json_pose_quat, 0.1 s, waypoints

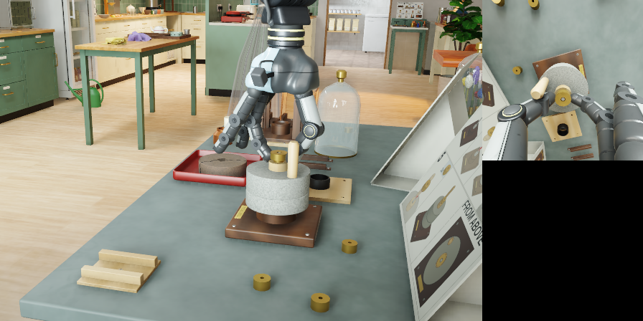R 692 18 938, -1 0 -100, -83 56 1, 24, tips 0 -24 176, 30 104 173, 0 23 178, -30 94 176. Camera 588 -851 1190, 4 95 -30, 100 -4 2
{"arm": {"position": [0.692, 0.018, 0.938], "rotation": [0.003, 0.470, -0.882, -0.002], "gripper": 0.024, "thumb": [0.000, -0.024, 0.176], "index": [0.030, 0.104, 0.173], "middle": [0.000, 0.023, 0.178], "ring": [-0.030, 0.094, 0.176]}}

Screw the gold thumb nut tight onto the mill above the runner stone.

{"arm": {"position": [0.692, 0.017, 0.938], "rotation": [0.002, 0.599, -0.801, 0.001], "gripper": 0.028, "thumb": [0.000, -0.027, 0.175], "index": [0.030, 0.106, 0.172], "middle": [0.000, 0.025, 0.178]}}
